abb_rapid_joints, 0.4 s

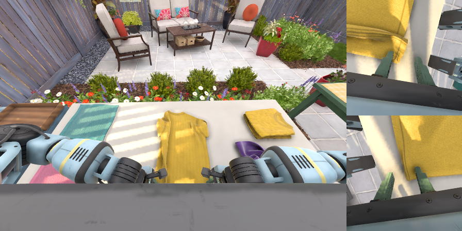R joints 79 54 -104 140 -128 66 2, 220 -152 802, -9 25 -96, 100 0 -10, 46. L joints 86 37 -110 136 -128 65 16, 216 75 803, -11 -28 -95, -99 1 11, 46. Torso joints 454. Base. Head 0 52. Camera 160 0 1363, 62 0 -78, 0 -100 0
T_ROB_R: MoveAbsJ [79.3,54.1,-104.3,140.5,-127.6,66.3,1.7], vmax, fine, tool0;
T_ROB_R: g_MoveTo 45.7;
T_ROB_L: MoveAbsJ [85.5,37.0,-110.1,136.5,-128.2,64.9,15.6], vmax, fine, tool0;
T_ROB_L: g_MoveTo 45.7;
Set_torso [454.1];
Set_base [0.0,0.0,0.0];
Set_head [-0.1,51.5];

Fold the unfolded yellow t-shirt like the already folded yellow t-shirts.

T_ROB_R: MoveAbsJ [83.5,54.1,-101.4,138.7,-113.1,67.1,-2.7], vmax, fine, tool0;
T_ROB_L: MoveAbsJ [90.5,37.7,-108.3,134.8,-113.7,62.3,10.0], vmax, fine, tool0;
Set_base [0.0,-0.1,0.0];
Set_head [0.1,51.5];
